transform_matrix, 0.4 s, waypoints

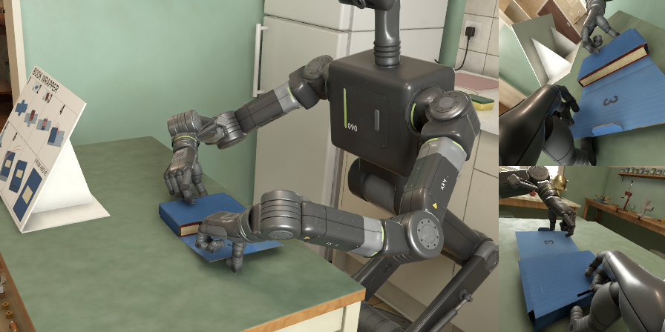R 541 -65 22, -9 50 -86, 74 61 28, 34, tips 15 13 109, 15 81 110, 7 44 74, -10 40 66, -22 39 60. L 618 154 9, 8 -30 -95, -25 92 -31, 27, tips 16 -18 107, 16 -77 108, 6 -43 74, -10 -40 66, -21 -39 60. Base. Camera 1144 1033 589, -52 -78 -35, -84 54 5
right matrix: -0.664 0.743 -0.087 0.541 0.614 0.607 0.504 -0.065 0.427 0.281 -0.859 0.022; gripper: 0.034; thumb: 0.015 0.013 0.109; index: 0.015 0.081 0.110; middle: 0.007 0.044 0.074; ring: -0.010 0.040 0.066; little: -0.022 0.039 0.060
left matrix: -0.965 -0.248 0.082 0.618 -0.261 0.917 -0.302 0.154 0.000 -0.312 -0.950 0.009; gripper: 0.027; thumb: 0.016 -0.018 0.107; index: 0.016 -0.077 0.108; middle: 0.006 -0.043 0.074; ring: -0.010 -0.040 0.066; little: -0.021 -0.039 0.060
base: 0.000 0.000 0.000

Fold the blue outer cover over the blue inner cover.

right matrix: -0.661 0.746 -0.087 0.541 0.617 0.605 0.503 -0.065 0.428 0.279 -0.860 0.020; gripper: 0.033; thumb: 0.016 0.013 0.109; index: 0.014 0.079 0.111; ring: -0.010 0.040 0.065; little: -0.021 0.039 0.059
left matrix: -0.976 -0.207 0.073 0.615 -0.219 0.918 -0.332 0.137 0.002 -0.339 -0.941 0.029; index: 0.016 -0.076 0.107
